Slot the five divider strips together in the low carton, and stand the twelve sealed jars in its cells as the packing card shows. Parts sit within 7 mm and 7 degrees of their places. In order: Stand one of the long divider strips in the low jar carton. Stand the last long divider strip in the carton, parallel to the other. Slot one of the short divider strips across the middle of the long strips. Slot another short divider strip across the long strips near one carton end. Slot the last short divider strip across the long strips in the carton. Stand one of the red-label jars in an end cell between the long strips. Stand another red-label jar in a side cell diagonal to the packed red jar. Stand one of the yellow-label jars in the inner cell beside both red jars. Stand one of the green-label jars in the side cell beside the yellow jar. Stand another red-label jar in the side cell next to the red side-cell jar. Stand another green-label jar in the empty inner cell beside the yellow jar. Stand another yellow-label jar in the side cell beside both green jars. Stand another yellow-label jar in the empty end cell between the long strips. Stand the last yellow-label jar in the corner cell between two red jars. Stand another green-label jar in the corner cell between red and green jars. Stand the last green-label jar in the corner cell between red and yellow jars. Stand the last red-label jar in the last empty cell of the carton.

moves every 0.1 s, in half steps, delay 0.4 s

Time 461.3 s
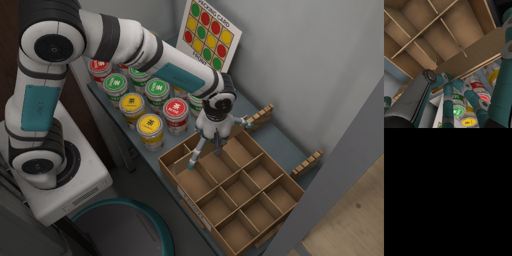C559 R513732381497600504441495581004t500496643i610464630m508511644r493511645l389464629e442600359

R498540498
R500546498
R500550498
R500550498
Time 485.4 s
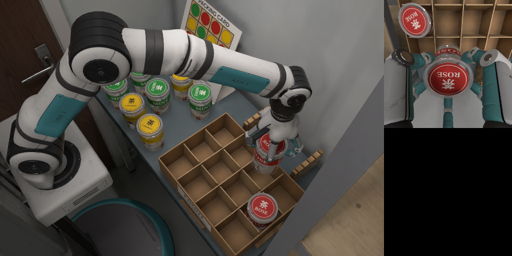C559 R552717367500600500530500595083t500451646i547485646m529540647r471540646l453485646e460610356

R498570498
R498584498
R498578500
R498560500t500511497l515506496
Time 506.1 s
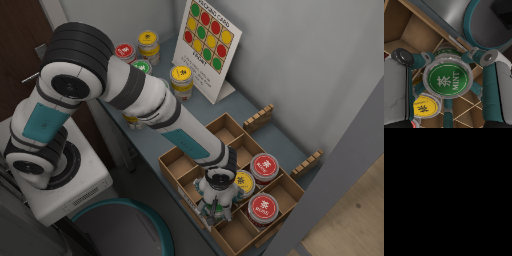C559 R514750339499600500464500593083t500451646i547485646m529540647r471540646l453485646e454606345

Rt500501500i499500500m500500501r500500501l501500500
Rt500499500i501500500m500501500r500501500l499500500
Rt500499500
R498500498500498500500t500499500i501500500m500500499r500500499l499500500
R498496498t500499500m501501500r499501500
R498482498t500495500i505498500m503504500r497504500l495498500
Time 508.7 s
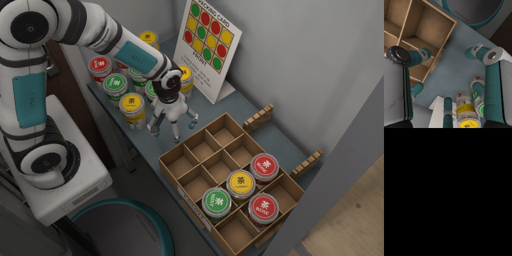C559 R480740401501600499478501598099t500443647i555482647m534546647r466546646l446482646e429596365

R451500593502506500500
R451500593502506500500
R449500595502506502500
R449500595502506502500
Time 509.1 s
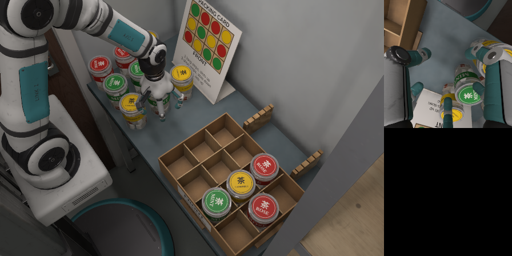C559 R469740422500600499483501598099t500443647i555482647m534546647r466546646l446482646e427597373

R451498593502506502500
R451498593502506502500
R451498593502506500500
R451500593502506500500
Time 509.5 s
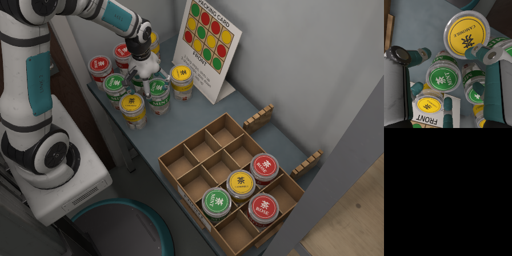C559 R458740442501600499487501599099t500443647i555482647m534546647r466546646l446482646e425600382

R451500593502506502500
R451500593500506502500
R450502589500506500500
R456514578502506500500
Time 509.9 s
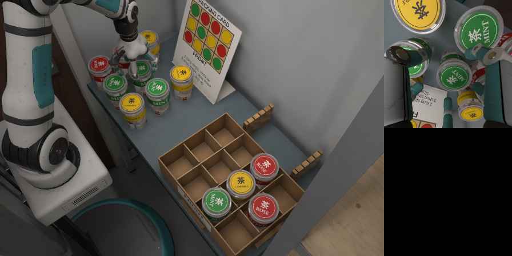C559 R447740463501600499492501600099t500443647i555482647m534546647r466546646l446482646e423605393

R465524564
R477526541502504502500
R488520523
R493510507
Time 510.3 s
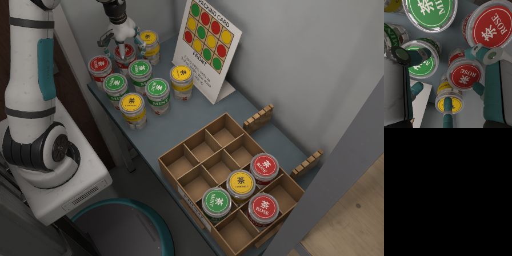C559 R437741480501600499496501600099t500443647i555482647m534546647r466546646l446482646e419612405

hold
hold
hold
hold
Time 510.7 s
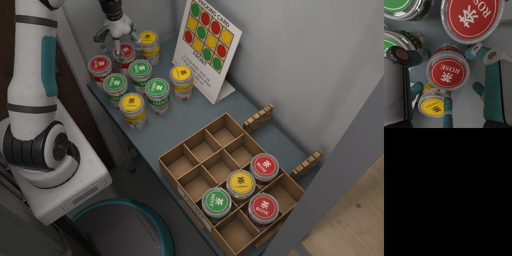C559 R432747491500600499499501600099t500443647i555482647m534546647r466546646l446482646e418619413

hold
R501496496
hold
R501496496
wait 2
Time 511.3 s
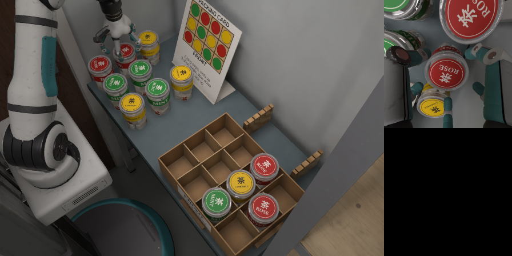C559 R431747491500600500499500600099t500443647i555482647m534546647r466546646l446482646e418619413

R502510498t500502500i498501500m499499500r501498500l502501500
R504522497t500505500i495502500m497496500r503496500l505502500
R502524498
R499518496t500505500i495501500m497496500r503496500l505501500
R499508496t500505500i495501500m497496500r503496500l505501500
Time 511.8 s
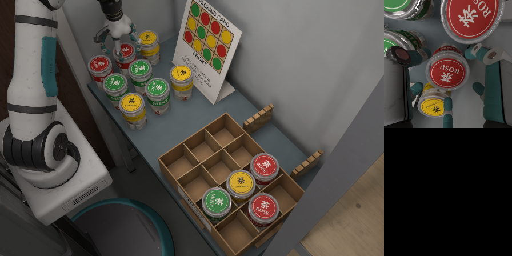C559 R432747491500600500499500600099t500443647i555482647m534546647r466546646l446482646e418619413

R499498496t500505500i495501500m497496500r503496500l505501500
R500482498t500505500i495502500m497496500r503496500l504502500
R500464498t500502500i497501500r502497500
R500438498t500506498i491503498m494492498r506492498l509503498
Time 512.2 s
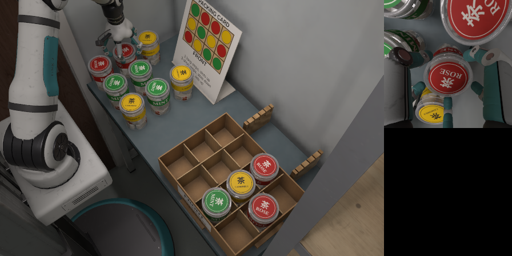C559 R432751491500600500499500600090t500448647i550484647m531543647r469543646l450484646e418621415

R499414496t500511497i485505496m490486496r509487496l515505496
R499400496t500512497i484505496m490485496r510486496l516505496
R499398496m490486496
R500402498
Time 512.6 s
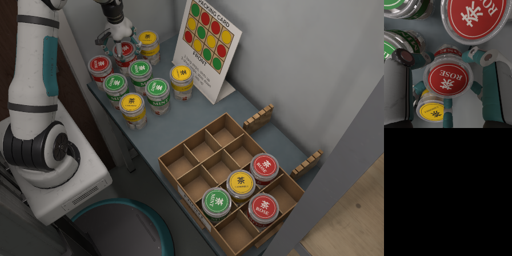C559 R432750491500600500499500600085t500450647i548484647m530541647r470541647l452484647e418620413

R503410495
R515432481r510488497
R532456465
R552476443
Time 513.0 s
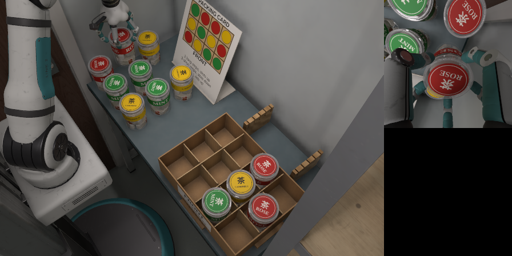C559 R432729491500600500499500600083t500451646i547484646m529540647r471540646l453485646e416612405

R568488428
R576494418
R578496418
R578498418
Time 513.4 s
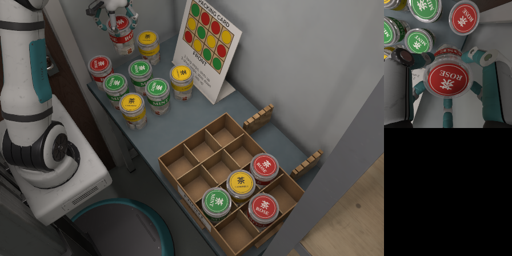C559 R436715487500600500499500600083t500451646i547484646m529540647r471540646l454485646e416606397

R576500418
R577500416
R577498416
R577498416
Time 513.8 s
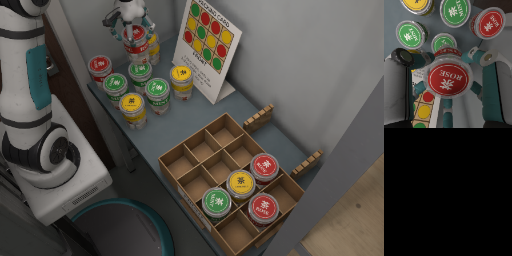C559 R451713472500600501499499600083t500451646i547484646m529540647r471540646l454485646e420601387

R576498418
R576498418
R578498418
R578498418
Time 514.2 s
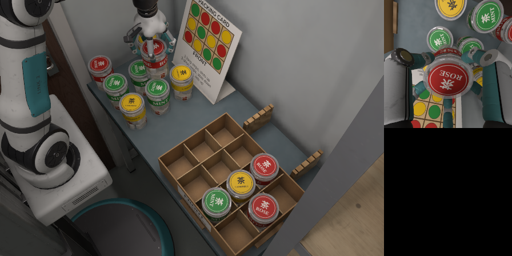C559 R468714455500600501499499600083t500451646i547484646m529540647r471540646l454485646e424599379

R578498418
R578500418
R578500418
R576498418
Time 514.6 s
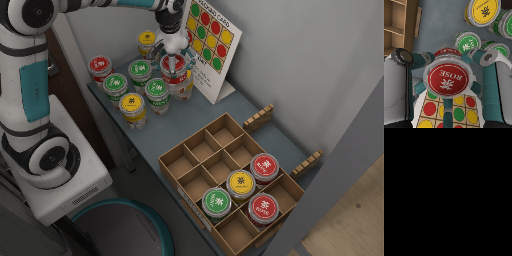C559 R485714438499600500499500600083t500451646i547484646m529540647r471540646l454485646e427598373

R576498416
R578498418
R578500418
R576500418
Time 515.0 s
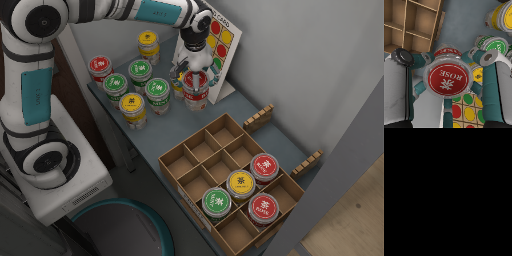C559 R502714421500600501499499600083t500451646i547484646m529540647r471540646l454485646e433598369

R576498418
R569498426
R559500436
R542498453
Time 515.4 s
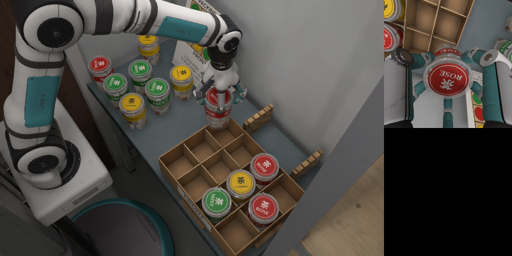C559 R519714404499600501499499600083t500451646i547484646m529540647r471540646l454485646e440600366

R527498470
R510498486
R501498496
hold
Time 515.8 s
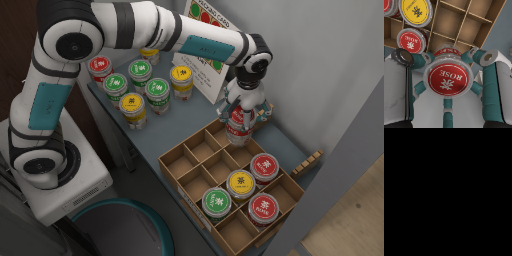C559 R535714389499600501499499600083t500451646i547484646m529540647r471540646l454485646e449604363

R498498500500500498500
hold
Ri485506497
hold
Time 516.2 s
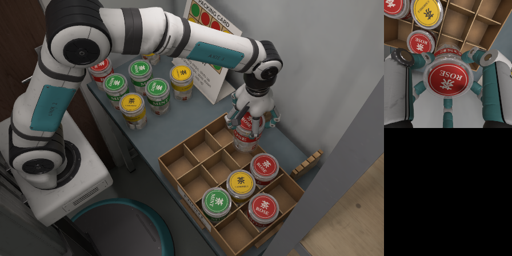C559 R539714385500600500499500600083t500451646i547484646m529540647r471540646l454485646e451605362

hold
hold
R496498501
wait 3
R499516496
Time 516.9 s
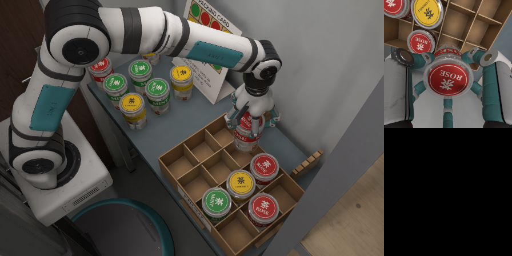C559 R539714385501600500499500600083t500451646i547485646m529540647r471540646l454485646e451605362

R499538496500500502500
R499552496
R500556498
R500556498
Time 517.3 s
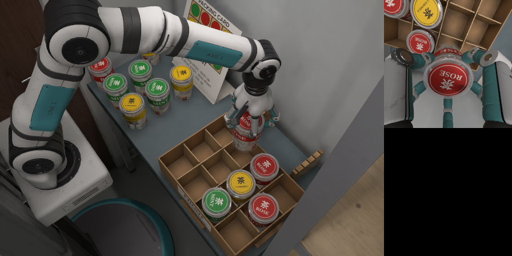C559 R538714386501600500499500600083t500451646i547485646m529540647r471540646l454485646e450605362

R498560498
R498572498
R498584498
R498578498
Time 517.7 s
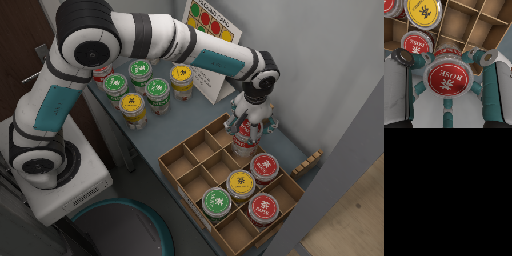C559 R539723385499600500499500600083t500451646i547485646m529540647r471540646l454485646e455608363

R498560498
R498540498
R498526498
hold
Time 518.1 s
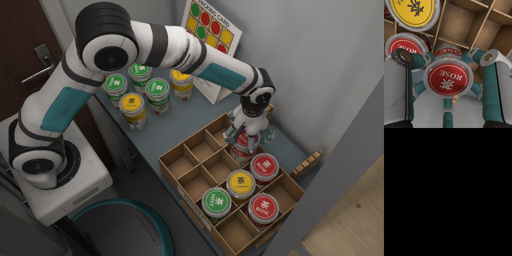C559 R539740385499600500499500600083t500451646i547485646m529540647r471540646l454485646e462613365

hold
R498500498
hold
Rt500508499i488504498m493489498r507490498l511503498
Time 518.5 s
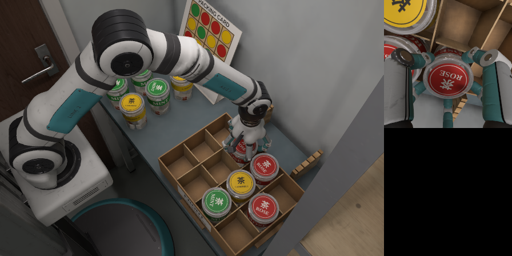C559 R538751385499600500499500600083t500451646i547485646m529540647r471540646l454485646e467618366

Rt500503500i496502500m498496500r503497500l504501500
Rt500499500i501500500m500501500r500501500l499500500
R500500498500498500500
Rt500499500i501500500m500501500r500501500l499500500
Rt500499500r500501500
R498496500t500497500i502499500m502502500r498502500l497499500
R498482500t500494500i506498500m504505500r496505500l494498500
R496464501t500494500i506498500
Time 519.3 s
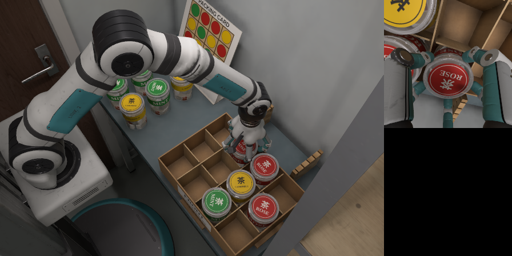C559 R539751385500600500498500600086t500450646i549484647m530542647r470541646l452484646e467618366

R489456506m502503500
R477458517i502499500
R456466535l499500500
R437472553
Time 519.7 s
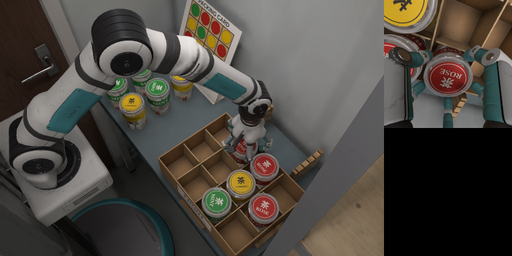C559 R539749385499600500498500600094t500445646i552483647m532545647r468544646l449483646e466617366

R423484564500502500500
R416494569
R414498570
R416498569
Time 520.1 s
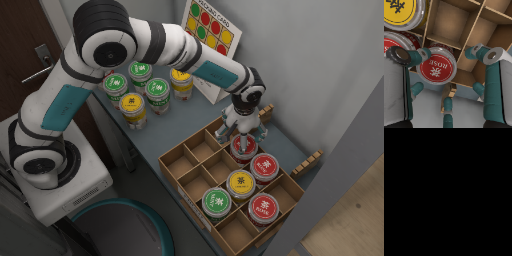C559 R532741391500600500498500600099t500443646i555482647m534547647r466547646l446482646e460612366

R416500569
R416502569
R414500570
R416500569
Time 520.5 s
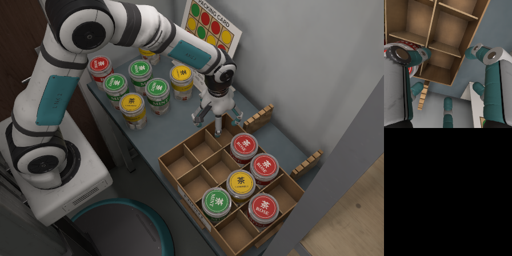C559 R514740405500600500499500600099t500443646i555482647m534547647r466547646l446482646e450606371

R416500569
R416500569
R416502569
R417504567
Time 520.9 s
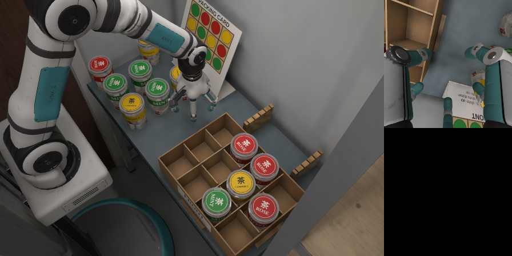C559 R496740421500600499499501600099t500443646i555482647m534547647r466547646l446482646e441604376

R428514559
R442526548
R461528532
R477520517
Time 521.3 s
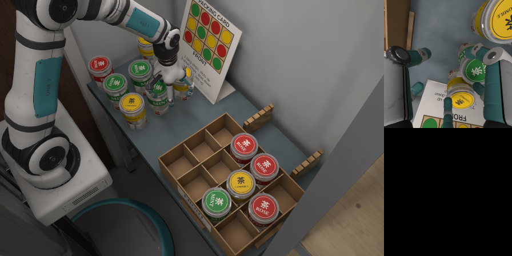C559 R477741436500600499499501600099t500443646i555482647m534547647r466547646l446482646e434603382

R489510506
hold
hold
hold
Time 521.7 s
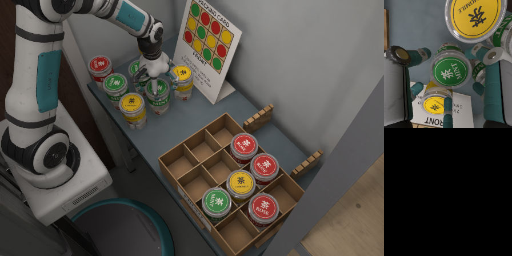C559 R466746445500600499499501600099t500443646i555482647m534547647r466547646l446482646e431605389

hold
hold
R501498496
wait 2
R499498496
hold
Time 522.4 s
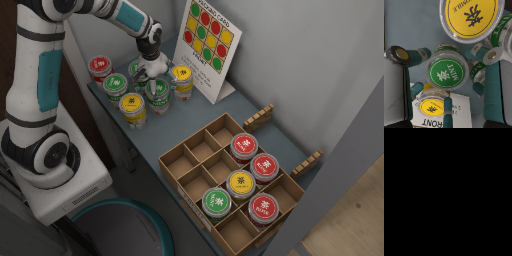C559 R465747446500600500499500600099t500443646i555482647m534547647r466547646l446482646e431606390

Rt500502500i498501500m499498500r501498500l502501500
R502508498t500505500i495502500m497496500r503496500l505502500
R504520497
R501522496t500505500i495502500m497496500r503496500l505501500
R500518498t500505500i495501500m497496500r503496500l505501500
Rt500505500i495501500m497496500r503496500l505501500
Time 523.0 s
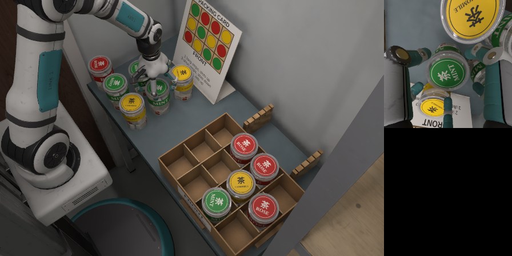C559 R466747446500600500499500600098t500443646i554482647m533546647r466546646l447483646e431606390

R499500496t500505500i495501500m497496500r503496500
R499484496t500501500i498501500m499498500r501499500l501501500
R503470495t500505499i493503498m495493498r504494499l507503499
R511458482502498500500t500509498i487505497m492488497r508489497l513504497
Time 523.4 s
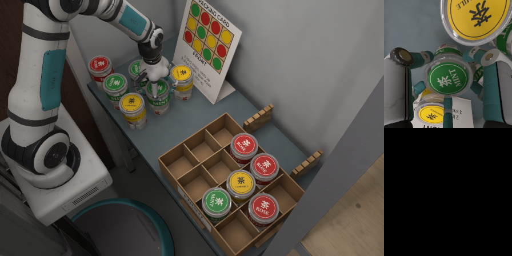C559 R466752446500600500499500600086t500449647i549484647m530542647r470541646l452484646e433608393

R522454465t500512497i483505496m490485496r510486496l517505496
R536448444500496500500m490486496
R548442430
R552438423500496500500
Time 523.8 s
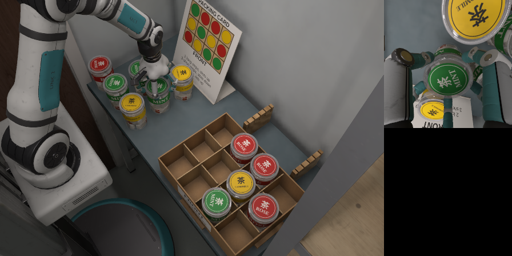C559 R466748445500600500499500600084t500451647i547485647m529541647r470541646l453485647e432606391

R550438421500496498500
R550436423498496498500
R552436423498496500500
R554438422498496500500
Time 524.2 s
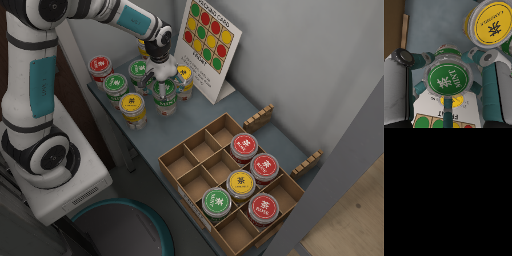C559 R475736433500600501496499600082t500451646i547485646m529540646r471540646l454485646e430601380

R554440420500496500500
R556448418500496498500
R557460414498496498500
R560478409498496500500
